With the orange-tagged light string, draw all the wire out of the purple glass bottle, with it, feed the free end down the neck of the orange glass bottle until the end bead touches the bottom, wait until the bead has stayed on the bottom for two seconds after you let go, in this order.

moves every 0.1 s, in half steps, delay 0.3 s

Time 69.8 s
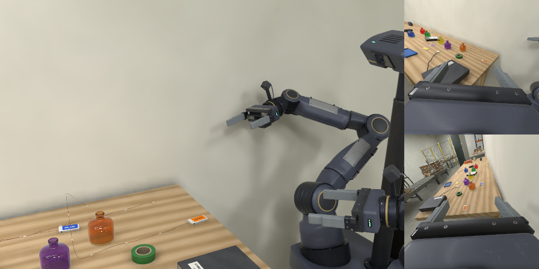C519 R531610597421519441444517581110e652621621 L564616468414516547548496588110e682593477

hold
R500496500 L500496500
R500490500e500490500 L500488500e500490500
R500478500e500478500 L500478500e500476500
R498468500e500466500 L498468500e498464500
R498460500e500460500 L499460498e500460500
R500450500e499454498 L500450500e502458500
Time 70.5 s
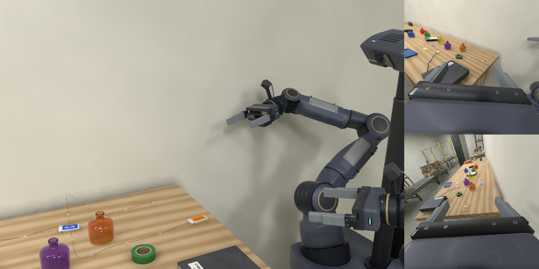C519 R531608597421519441444517581110e651621621 L564614468414516548548496588110e682592478

R500448500e499454498 L500448500e502458500
R500452500e498456500 L500452500e500458500
R499456498e500458500 L500458500e500456500
R500458498e500458500 L500460500e500458500
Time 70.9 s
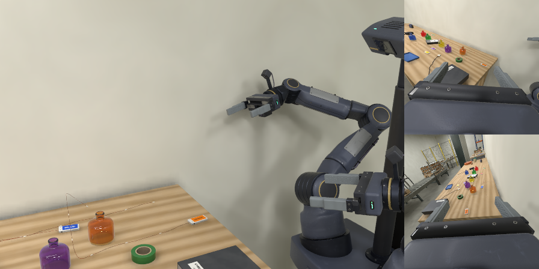C519 R531599597421519441444517581110e651612621 L564605468414516548548496588110e682584478

R500458500e500458500 L500456498e500458500
R500456500e500458500 L500456498e500458500
R500458500e500458500 L498458500e500458500
R498458500e500458500 L498458500e500458500
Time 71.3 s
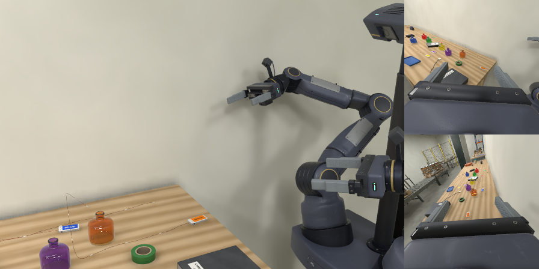C519 R531589597421519441444517581110e651603621 L564596468414516547548496588110e682575478

R498462500e500460500 L500460500e500458500
R500458500e500458500 L500458500e500458500
R500458500e500460500 L500460500e500458500
R500456500e500458500 L500458500e500458500
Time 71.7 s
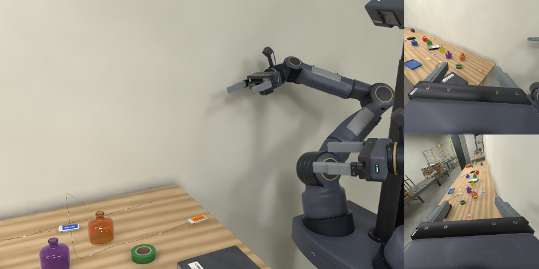C519 R531580597421519441444517581110e651594621 L564587468413516547548496588110e682566478

R498460500e500458500 L500460500e500458500
R500458500e500458500 L500458500e500458500
R500460500e500460500 L498458500e500458500
R500460500e500460500 L498460500e500458500
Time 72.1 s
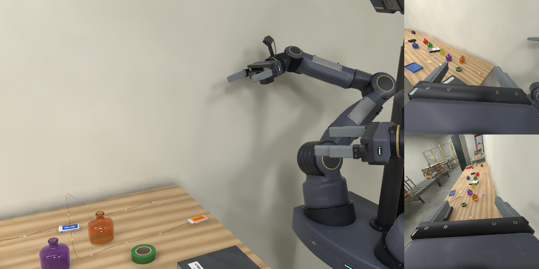C519 R531571597421519441444517581110e651585621 L564578468414516547548496588110e682557478

R498458500e500458500 L498458500e500458500
R499462498e500460500 L500462500e500458500
R500470498e503466503 L500472500e498458500
R500482500e503478503 L500482498e499470498
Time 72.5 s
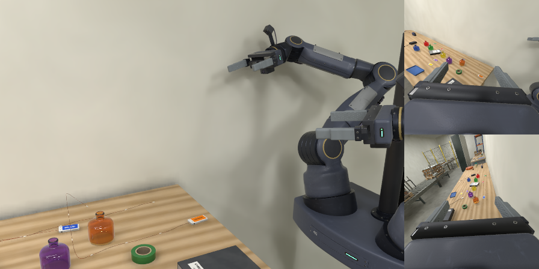C519 R531563597421519441444517581110e651576621 L564569468414516547548496588110e682548478

hold
hold
hold
B505502500
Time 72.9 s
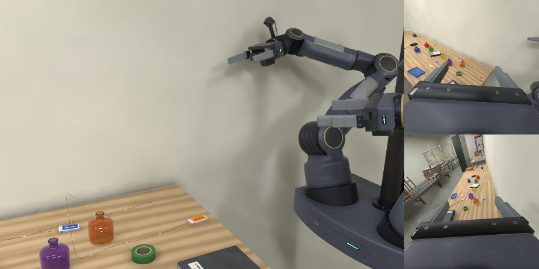C519 R531557597421519441444517581110e652569621 L564564468413516547548496588110e682540477

B517507500
B531513500
B542517500
B545519500
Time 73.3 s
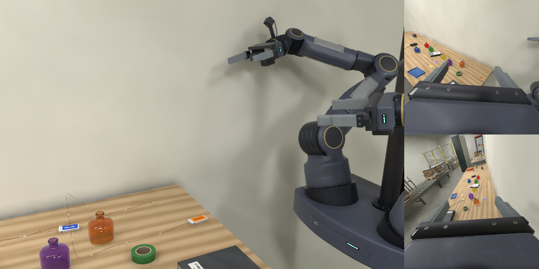C519 R531557596421518441444517581110e651569621 L564563467413516547548497588110e681540477

B542518500
B531513500
B517506500
hold
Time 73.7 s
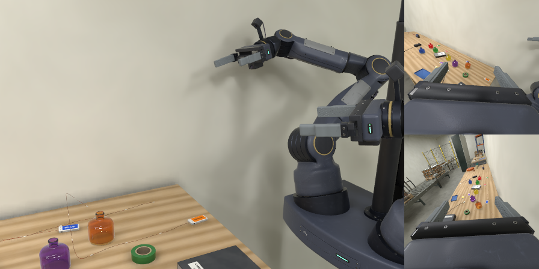C519 R520558582421519441444517581110e640569607 L553564454413516547547496588110e671540463

hold
hold
hold
hold
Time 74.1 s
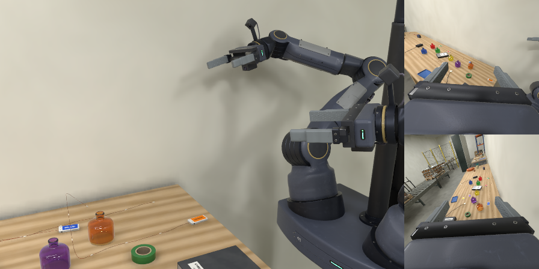C519 R515557576421519441444517581110e635569600 L548564447414516548548496588110e665540456

hold
hold
R485512494508498500460
R468528486519494499460
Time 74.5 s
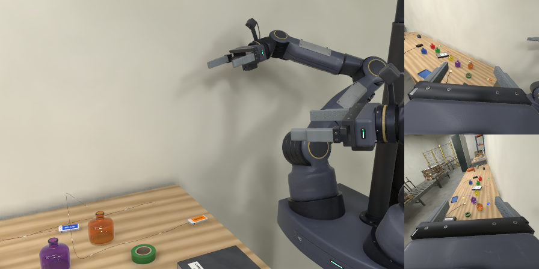C519 R515557576421519441444517581110e635569600 L547564447414516548548496588110e665540456

R448546479530490497460
R434558475536486495500
R421568470545484495460
R413574468549484496460e399436510
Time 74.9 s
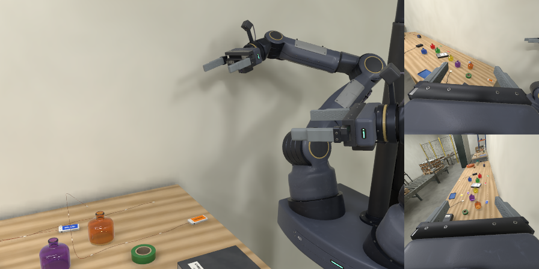C519 R510561574423524441441510580105e632567602 L548564447413516547548496588110e665540456

R409578467551484494461e389436499
R411578467553482495500e385434482
R413578470552482497500
R411578469552482497500
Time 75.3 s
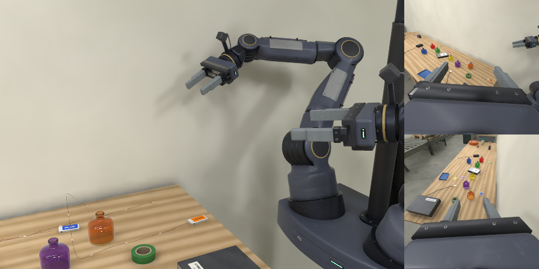C519 R493576567431547444432487572047e614555605 L548564447413516547548496588110e665540456

R410576471550484496500
R410576473551484494500
R408578473551484494500
R408574473549484496500
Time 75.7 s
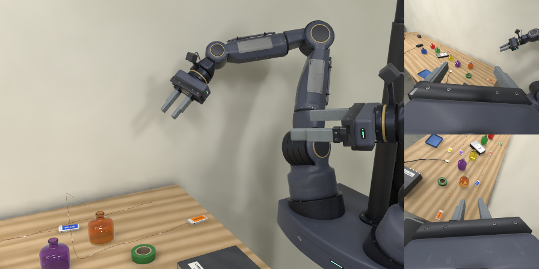C519 R474593561440568457423465553030e589541599 L547564447413516547547496588110e665540456

R412572474544486497500
R410572473544486499500
R410570473542486498500
R408570473542486498500
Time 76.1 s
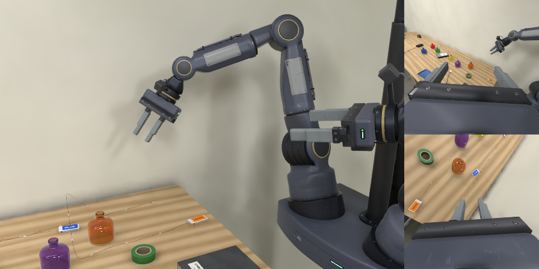C519 R455609555448582478416454527030e562535582 L547564447413516547547496588110e665540456

R407570475542486498500
R411568476542488498500
R409568475542488496500
R409566475542486496500
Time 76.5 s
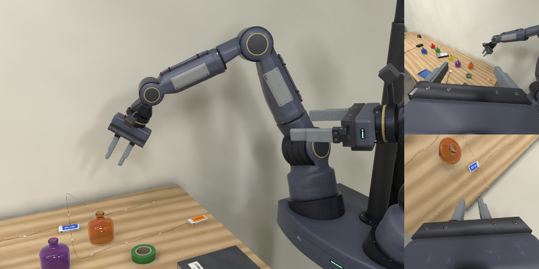C519 R435625549451587499413451503030e537541562 L547564447413516547547496588110e665540456

R419558478537488499500
R431550481533488500500
R446538486525492500500
R461526492516494500500
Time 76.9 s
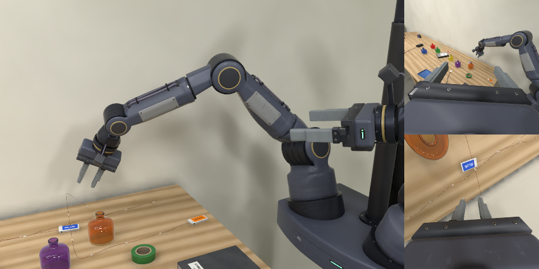C519 R416640543454586521412457479030e518558543 L547564447413516547547496588110e666540456

R481512495508498500500
hold
hold
hold
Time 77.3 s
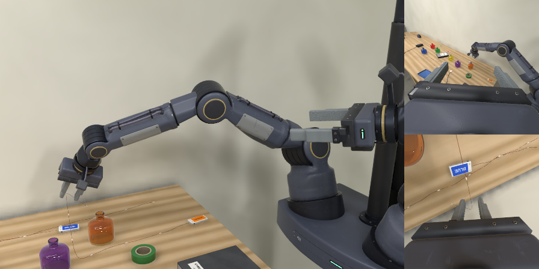C519 R405647540453582532413462468030e508575534 L547564447414516547547496588110e666540457

hold
hold
hold
R501496502
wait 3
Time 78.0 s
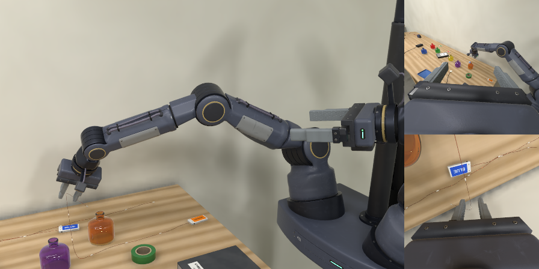C519 R405648540453582532413462468030e507576534 L547564447414516547548496588110e666540456

R499508504
R496520507
R494526509
R492524506
R494522507500502500500
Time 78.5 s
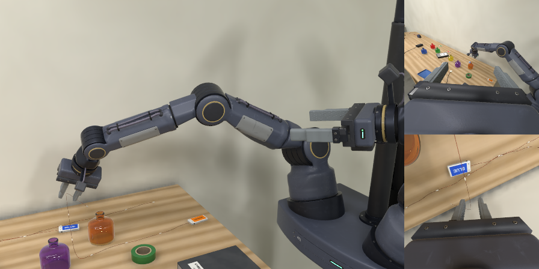C519 R405648540453582532413462468030e507577534 L547564447414516548548496588110e666540456

R495518505
R497508503
R501502502
hold
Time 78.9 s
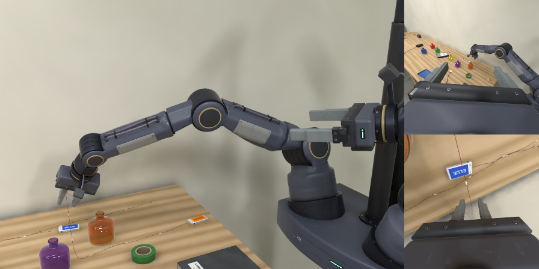C519 R403654542453582532413463468030e505581534 L547564447414516547548496588110e666540456

hold
R502498500500500500470
hold
hold
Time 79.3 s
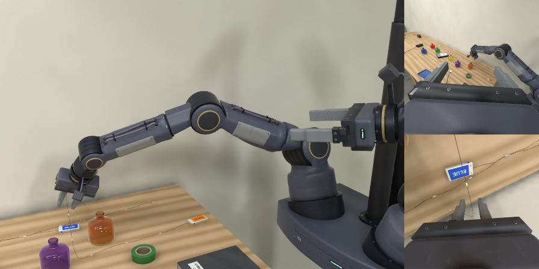C519 R403655542453582533413463469030e504582534 L547564447414516547548496588110e666540456

hold
hold
hold
hold
hold
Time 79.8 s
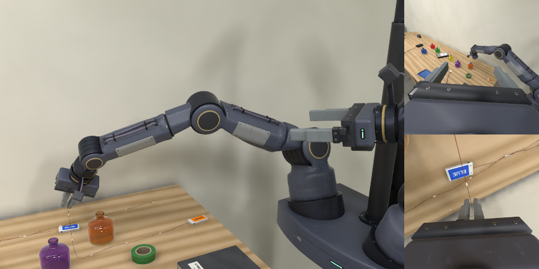C519 R403655542453582533413463469002e504582534 L547564447414516548548496588110e666540456

R502478500503500503500
R504454499505500503500
R510430494507500504500
R513414489510502502500
R522402477508504502500
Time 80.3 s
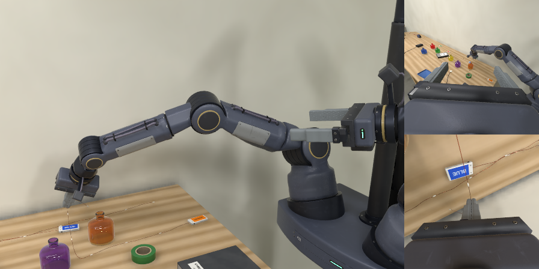C519 R403654542453582533413462468000e504581534 L547564447414516548548496588110e666540456

R535406466504506501500
R546418458500506500500
R550432447500506500500
R558458434500508500500
